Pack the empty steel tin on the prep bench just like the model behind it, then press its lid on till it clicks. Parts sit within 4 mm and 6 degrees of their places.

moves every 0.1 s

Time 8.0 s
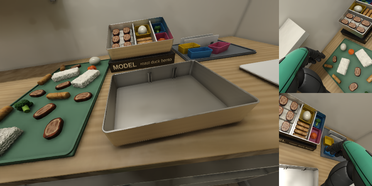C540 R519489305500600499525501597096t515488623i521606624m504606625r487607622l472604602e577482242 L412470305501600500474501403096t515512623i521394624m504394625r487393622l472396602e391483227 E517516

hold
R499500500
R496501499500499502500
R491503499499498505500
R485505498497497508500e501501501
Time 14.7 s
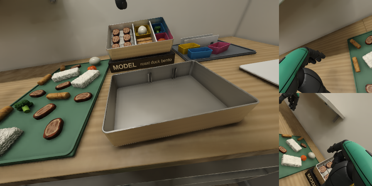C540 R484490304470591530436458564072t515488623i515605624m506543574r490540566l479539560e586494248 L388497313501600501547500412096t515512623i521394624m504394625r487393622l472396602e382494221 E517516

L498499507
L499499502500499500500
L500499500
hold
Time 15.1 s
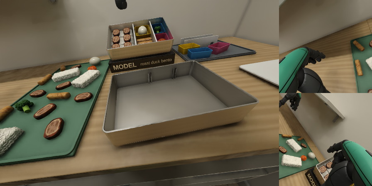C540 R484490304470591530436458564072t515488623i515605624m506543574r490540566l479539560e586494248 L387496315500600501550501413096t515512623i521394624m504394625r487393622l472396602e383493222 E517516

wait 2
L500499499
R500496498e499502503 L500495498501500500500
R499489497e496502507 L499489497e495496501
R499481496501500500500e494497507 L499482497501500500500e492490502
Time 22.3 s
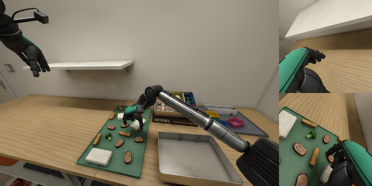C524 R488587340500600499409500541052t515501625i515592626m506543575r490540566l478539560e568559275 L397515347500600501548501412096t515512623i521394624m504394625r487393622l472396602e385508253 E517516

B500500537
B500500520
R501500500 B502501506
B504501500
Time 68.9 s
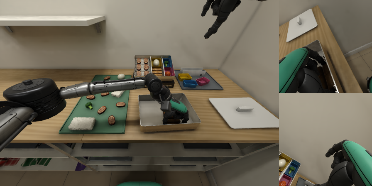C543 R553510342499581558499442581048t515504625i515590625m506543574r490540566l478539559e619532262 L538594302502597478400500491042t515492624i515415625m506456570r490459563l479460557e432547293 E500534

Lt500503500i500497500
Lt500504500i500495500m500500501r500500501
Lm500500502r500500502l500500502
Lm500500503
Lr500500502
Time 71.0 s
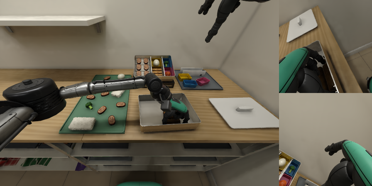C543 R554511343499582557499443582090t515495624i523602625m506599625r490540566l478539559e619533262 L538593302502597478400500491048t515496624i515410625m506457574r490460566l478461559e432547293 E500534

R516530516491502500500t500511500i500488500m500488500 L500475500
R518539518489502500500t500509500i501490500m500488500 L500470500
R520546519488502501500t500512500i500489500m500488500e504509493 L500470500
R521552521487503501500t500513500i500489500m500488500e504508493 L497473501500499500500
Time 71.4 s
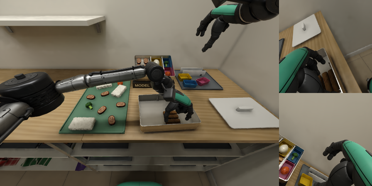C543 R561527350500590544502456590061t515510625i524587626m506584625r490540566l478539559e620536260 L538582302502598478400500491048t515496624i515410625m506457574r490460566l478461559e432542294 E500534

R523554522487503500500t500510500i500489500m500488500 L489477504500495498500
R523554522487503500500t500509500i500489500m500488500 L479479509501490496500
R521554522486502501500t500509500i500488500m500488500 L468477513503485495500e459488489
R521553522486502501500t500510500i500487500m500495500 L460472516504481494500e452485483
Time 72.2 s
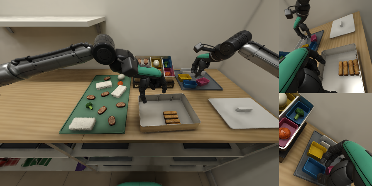C542 R579571366499600507509493599021t515529625i524565626m506564625r490540566l478539559e616545265 L512559314523597494416517449048t515496624i515410625m506456574r490460566l478461559e401533280 E500534

R510529510494502500500t500502499i500498499m500499499 L450464520508476495500
R505520505496501500500t500502500i500498500m500499500r500500499l501500499 L451464520508476495500
R502509502t500501500i500499500m500499500r501500500l501500500 L451464520508477496500
Rt500502500r500500499l501500499 L452465519508477497500
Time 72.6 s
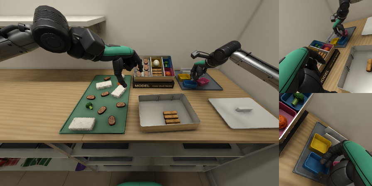C543 R582580369499600500511500599017t515531624i524562625m506563625r490540565l479539559e614547267 L491544323529595514439530427048t515496624i515410625m506456574r490460566l478461559e387529265 E500534

Rt500499500i500501500r500500501l500500501 L452465519509476498500e482490472
R500500499 L452464520510476498500
Rt500499500 L452464520510477499500
L453464520509477500500
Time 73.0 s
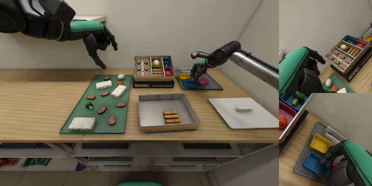C543 R582580368499600501511499599018t515530624i524563625m506563625r490540566l479539560e614547267 L471529331524590536467542415048t515496624i515410625m506456574r490460566l478461559e381526255 E500534

L454465520509477501500
L456467520509478501500
L461470517509480502500
L467475514507483502500
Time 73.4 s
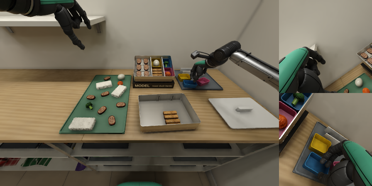C543 R582580368499600501511499599018t515530624i524563625m506563625r490540566l479539560e614547267 L452516339509585552493552415048t515496624i515410625m506456574r490460566l478461559e380524253 E500534

L476481511505488502500e501494500
L484488508504492501500
L492494504502496501500
R500499500
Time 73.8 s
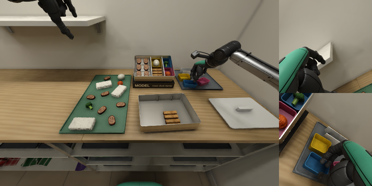C543 R582580368499600501511499599018t515530624i524563625m506563625r490540566l479539560e614547267 L444510343501582557503557418048t515496624i515410625m506456574r490460566l478461559e380523253 E500534

hold
hold
R500506500
R500512500499500500500
R501520500
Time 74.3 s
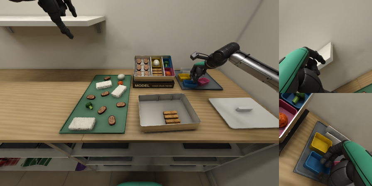C543 R582582368499600500511500599018t515530624i524563625m506563625r490540566l479539560e614548267 L444510343500582557503557418048t515496624i515410625m506456574r490460566l478461559e380523253 E500534

R500522500
R500521500
R500515500
R501508500
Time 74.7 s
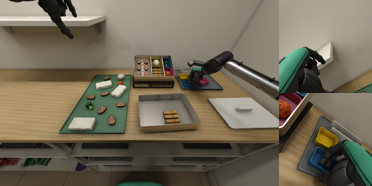C543 R582590369499600500511500599018t515530624i524563625m506563625r490540566l479539560e614551266 L444510343500582557503557418048t515496624i515410625m506456574r490460566l478461559e380523253 E500534

hold
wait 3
Rt500502500i500498500m500498500
Rt500505500i500496500m500495500
Ri500496500
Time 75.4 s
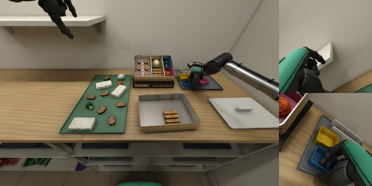C543 R582591369499600500511500599015t515532624i524562625m506561625r490540566l479539560e614551266 L444510343500582557503557418048t515496624i515410625m506456574r490460566l478461559e380523253 E500534

Rt500504500i500495500m500495500
Rt500504500i500495500m500495500
Rt500504500i500495500m500495500
Rt500504500i500495500m500495500
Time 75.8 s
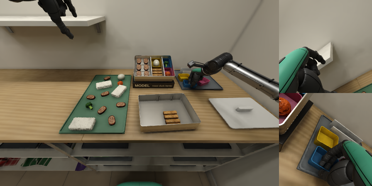C543 R582591369499600500511500599003t515537624i524556625m506555625r490540566l479539560e614551266 L444510343500582557503557418048t515496624i515410625m506456574r490460566l478461559e380523253 E500534

Rt500504500i500495500m500496500
Rt500501500i500497500m500499500
Rt500504498i499499499m500498498r500500499l500500499
Rt500506497r500500497l501500497
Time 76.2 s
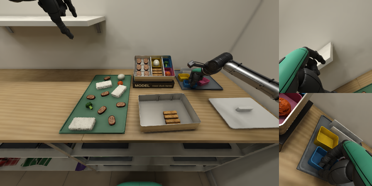C543 R582591369499600500511500599000t515538625i524553626m506553625r490540566l479539560e614551266 L444510343500582557503557418048t515496624i515410625m506456574r490460566l478461559e380523253 E500534

Rt500508498i499498499m500496499
Ri500497499r500500497
R500498500t500506499m499496499r500500497l500500497
R500493500r500500497
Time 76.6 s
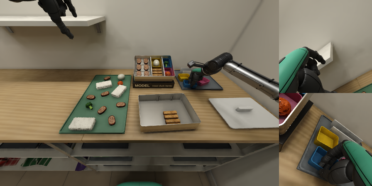C543 R582591369499600500511500599000t515539625i524553625m507552626r490540563l479539556e614551266 L444510343500582557503557418048t515496624i515410625m506456574r490460566l478461559e380523253 E500534

R500486499e501493501
R499477499t501506498r500501498l500501499e501490501
R500470499
R500468499
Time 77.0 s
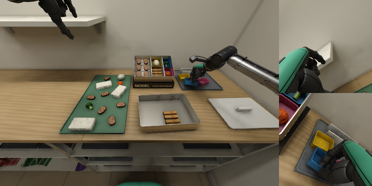C542 R582583368499600500511500599000t515539624i524553625m506552626r490541560l479540554e614548267 L444510343500582557503557418048t515496624i515410625m506456574r490460566l478461559e380523253 E500534

R500471499500501500500
R497478497500505500500
R494485494500510500500
R489489488500515499500
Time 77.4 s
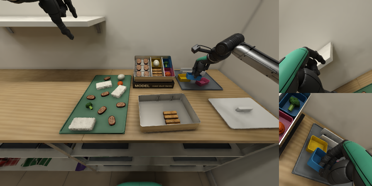C542 R581573367499600500518500598000t515539624i524553625m506552626r490541560l479540554e614545268 L444510343500582557503557418048t515496624i515410625m506456574r490460566l478461559e380523253 E500534

R484492482500519499500
R479495477500523500500
R476498474500525500500
R475499473500526500500
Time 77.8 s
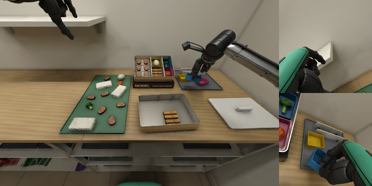C542 R573571359499600501547499588000t515539624i524553625m506552626r490541560l479540554e612545270 L444510343500582557503557418048t515496624i515410625m506456574r490460566l478461559e380523253 E500534

R474500472499526499500e487500515
R474500472499527500500e485499517
R474500473499527500500e483496518
R474500475499525500500e487474516
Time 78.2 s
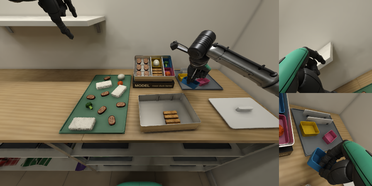C543 R563571347499600501576500565000t515539624i524553625m506552626r490541560l479540554e607545276 L444510343500582557503557418048t515496624i515410625m506456574r490460566l478461559e380523253 E500534

R476499476499524500500e488452514
R478500475499524500500e487444511
R479501474499525500500e481447510
R480503476499524500500e479458509
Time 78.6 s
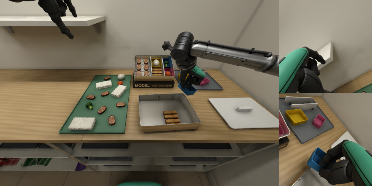C543 R553572337500600501593500536000t515539624i524553625m506552626r490541560l479540554e601525281 L444510343500582557503557418048t515496624i515410625m506456574r490460566l478461559e380523253 E500534

R483505480499521500500e480471508
R488508486499516500500e485487507 L500500500
R493509491499512500500e489495506
R497507496499507501500
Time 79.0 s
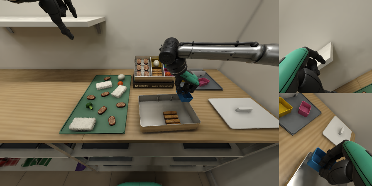C542 R548575330501600500599499512000t515539624i524553625m506552626r490541560l479540554e595518284 L444510343500582557503557418048t515496624i515410625m506456574r490460566l478461559e381523253 E500534

R499503499500503501500
hold
hold
R500503498499498500500
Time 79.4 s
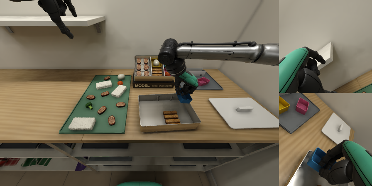C543 R548575330500600500600500509000t515539624i524553625m506552626r490541560l479540554e594518284 L444510343500582557503557418048t515496624i515410625m506456574r490460566l478461559e380523253 E500534

R500508497499497501500e502496498
R500516497499497501500e501494498
R501522499e497496501
R500526500e495498503
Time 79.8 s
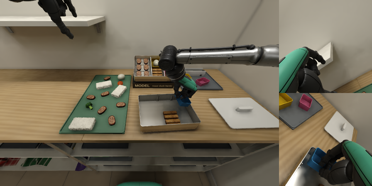C543 R548581329499600499599501513000t515539624i524553625m506552626r490541560l479540554e594517284 L444510343500582557503557418048t515496624i515410625m506456574r490460566l478461559e380523253 E500534

R500526500m500496497r500501499l500501499e494501504
R500521500
R500516500
R500510501501500500500
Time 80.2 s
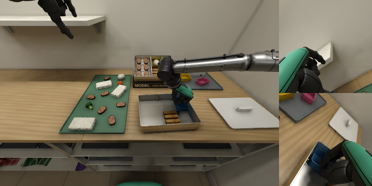C543 R548590329499600499599501513000t515539624i524553625m506552625r490542559l478541553e593518285 L444510343500582557503557418048t515496624i515410625m506456574r490460566l478461559e381523253 E500534

R500506501
R500503501
Rt500505498m500497499
R500500500t500502500i500499500m500499500
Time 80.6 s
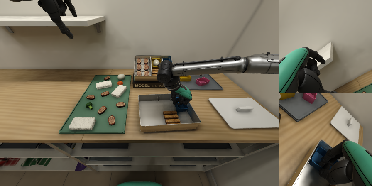C543 R548592330499600500599501512000t515539624i524553625m506552625r490542559l478541553e592519285 L444510343500582557503557418048t515496624i515410625m506456574r490460566l478461559e381523253 E500534

Rt500499500i500501500m500501500
Rt500499500i500502500m500502500
Rt500498500i500502500m500502500
Rt500498500i500503500m500503500
Rt500495500i500506500m500506500r500500501l500500501
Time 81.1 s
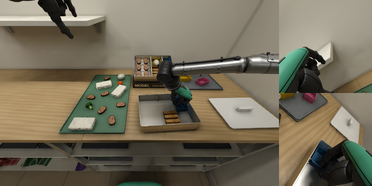C543 R548592329499600500599501512004t515537625i524555625m507555625r490542559l478541553e592519285 L444510343500582557503557418048t515496624i515410625m506456574r490460566l478461559e381523253 E500534

Ri500506500m500506500r500500502l501498503
Rm500505500
Rr500500502l500500502
Rr500500502l500500502
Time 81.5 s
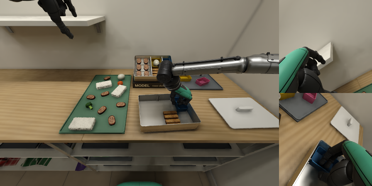C543 R548592329499600500599501512014t515533625i524561625m507561625r490542562l478540556e592519285 L444510343500582557503557418048t515496624i515410625m506456574r490460566l478461559e380523253 E500534

Rl500499502
Rr499500502l501499503
Rr499500502l500500502
hold
R500499500r500500502l500500501
R500494500r500499501
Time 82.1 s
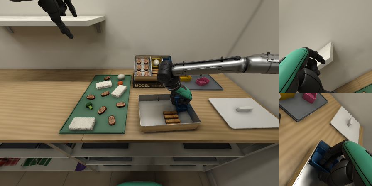C543 R548592330499600500599501512014t515532625i524561625m507561625r490541565l478539559e592519285 L444510343500582557503557418048t515496624i515410625m506456574r490460566l478461559e380523253 E500534

R500489500
R500482499r500499501
R499478499e498485496
R499476500e495477495
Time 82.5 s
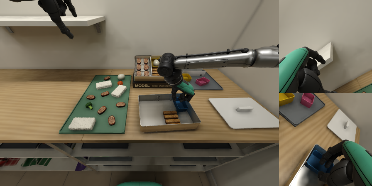C543 R548585330499600500599501512014t515532625i524561625m507561625r490540566l479539560e593516284 L444510343500582557503557418048t515496624i515410625m506456574r490460566l478461559e380523253 E500534

R500477501t500498500i500502500m500502500
R503481504500495499500
R506484510500489499500
R511487519500484500500
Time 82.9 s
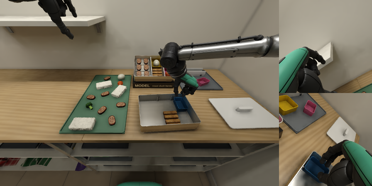C543 R549577332500600500597500522018t515531625i524563625m507563625r490540566l479539560e593510282 L444510343500582557503557418048t515496624i515410625m506456574r490460566l478461559e381523253 E500534

R516490526500480500500
R521494533500475500500
R523498537501473500500e517502488
R525500539501472500500
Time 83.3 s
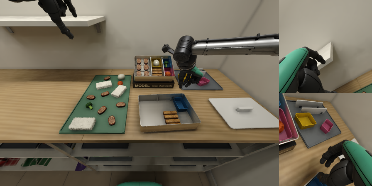C543 R557575346500600500584501554018t515530625i524563625m507563625r490540566l479539560e599510278 L444510343500582557503557418048t515496624i515410625m506456574r490460566l478461559e380523253 E500534

R525500539501471500500
R525500539501471500500
R524500539501471500500
R524500539501472500500e509509495
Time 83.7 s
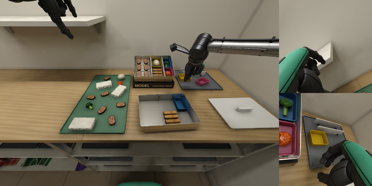C543 R567575363500600499555501583018t515530625i524563625m507563625r490540566l479539560e605514274 L444510343500582557503557418048t515496624i515410625m506456574r490460566l478461559e380523253 E500534

R524500539501472501500e505509499
R524502539500472501500e502510501
R523503538501472501500
R520505534501475500500
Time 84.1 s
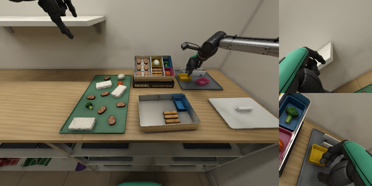C543 R576576379499600499519501598018t515530625i524563625m507563625r490540566l479539560e605518275 L444510343500582557503557418048t515496624i515410625m506456574r490460566l478461559e380523253 E500534

R517508528501479500500
R511511519501484501500
R506512511501488501500
R503508505
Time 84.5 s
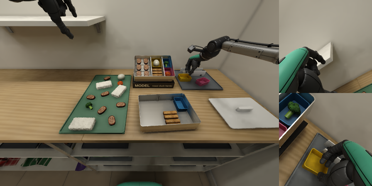C543 R581580386499600499498501600018t515530625i524563625m507563625r490540566l479539560e603524279 L444510343500582557503557418048t515496624i515410625m506456574r490460566l478461559e380523253 E500534

R501502501501498500500
hold
hold
R500500500
hold
